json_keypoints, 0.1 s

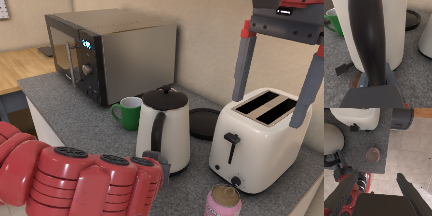R 644 -305 323, 0 0 -100, 0 -100 0, 80. L 624 -93 66, 64 53 -56, 63 -77 0, 23. Camera 331 -436 490, 57 65 -50, 76 -65 3
{"right": {"points": [644.6, -305.3, 442.8, 644.4, -255.0, 323.0, 644.4, -355.0, 322.7]}, "left": {"points": [547.0, -155.8, 133.4, 637.6, -109.4, 66.3, 610.3, -76.1, 66.3]}}

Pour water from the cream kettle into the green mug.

{"right": {"points": [644.5, -304.8, 443.0, 644.4, -254.6, 323.1, 644.4, -354.6, 323.0]}, "left": {"points": [544.1, -157.5, 125.4, 626.6, -103.0, 56.6, 613.9, -87.5, 56.6]}}
